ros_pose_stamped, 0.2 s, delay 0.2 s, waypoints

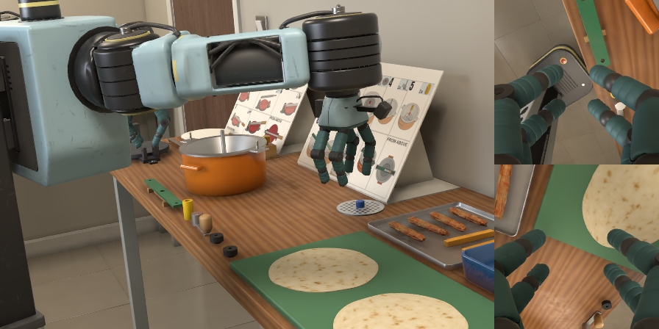R 455 -238 153, 0 0 -100, -99 -16 0, 53, tips 19 -35 131, 19 35 131, -19 35 131, -19 -36 131. L 366 273 164, 0 0 -100, 80 -60 0, 22, tips 19 19 131, 19 -19 131, -19 -19 131, -19 19 131. Base. Camera -392 -1075 490, 59 77 -25, 78 -62 -8
right_pose: {position: {x: 0.4551, y: -0.2381, z: 0.1525}, orientation: {x: -0.763, y: 0.647, z: 0.001, w: 0.000}}
right_gripper: {position: 0.0529}
right_thumb: {thumb_x: 0.0186, thumb_y: -0.0346, thumb_z: 0.1312}
right_index: {index_x: 0.0186, index_y: 0.0346, index_z: 0.1308}
right_middle: {middle_x: -0.0186, middle_y: 0.0348, middle_z: 0.1309}
right_ring: {ring_x: -0.0186, ring_y: -0.0355, ring_z: 0.1313}
left_pose: {position: {x: 0.3664, y: 0.2735, z: 0.1636}, orientation: {x: -0.895, y: -0.445, z: -0.001, w: 0.000}}
left_gripper: {position: 0.0219}
left_thumb: {thumb_x: 0.0185, thumb_y: 0.0187, thumb_z: 0.1308}
left_index: {index_x: 0.0186, index_y: -0.0194, index_z: 0.1310}
left_middle: {middle_x: -0.0186, middle_y: -0.0188, middle_z: 0.1310}
left_ring: {ring_x: -0.0186, ring_y: 0.0191, ring_z: 0.1310}
base: {forward: 0.0000, left: 0.0000, turn_left: 0.000}

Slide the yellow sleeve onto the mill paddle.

right_pose: {position: {x: 0.4547, y: -0.2383, z: 0.1527}, orientation: {x: -0.759, y: 0.651, z: -0.001, w: -0.001}}
right_gripper: {position: 0.0534}
right_thumb: {thumb_x: 0.0186, thumb_y: -0.0348, thumb_z: 0.1312}
right_index: {index_x: 0.0186, index_y: 0.0349, index_z: 0.1308}
right_middle: {middle_x: -0.0186, middle_y: 0.0348, middle_z: 0.1308}
right_ring: {ring_x: -0.0186, ring_y: -0.0356, ring_z: 0.1313}
left_pose: {position: {x: 0.3669, y: 0.2528, z: 0.1573}, orientation: {x: -0.896, y: -0.445, z: 0.000, w: -0.004}}
left_gripper: {position: 0.0318}
left_thumb: {thumb_x: 0.0185, thumb_y: 0.0237, thumb_z: 0.1308}
left_index: {index_x: 0.0186, index_y: -0.0244, index_z: 0.1310}
left_middle: {middle_x: -0.0186, middle_y: -0.0238, middle_z: 0.1310}
left_ring: {ring_x: -0.0186, ring_y: 0.0241, ring_z: 0.1310}
